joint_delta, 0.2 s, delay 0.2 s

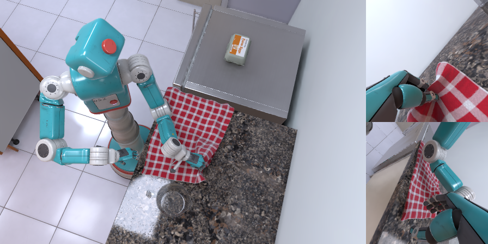R joints 63 24 -59 106 80 -76 -48, 313 31 1026, 27 9 -96, -38 92 -2, 38, tips 10 7 82, 14 55 83, 3 55 83, -8 55 80, -18 56 72. L joints 24 13 -1 98 -32 -80 53, 413 290 981, 28 27 -92, -50 -78 -38, 0, tips 10 -23 84, 15 -33 83, 2 -32 84, -9 -30 82, -18 -30 73. Torso joints 439. Camera 614 129 2122, -34 12 -93, 27 96 3

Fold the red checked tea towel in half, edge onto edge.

R500500500499500500500500t500500500i500501500m499500500r500500500l500500500 L431508450497361605611500t506456468i494524484m502515490r501502499l500500500
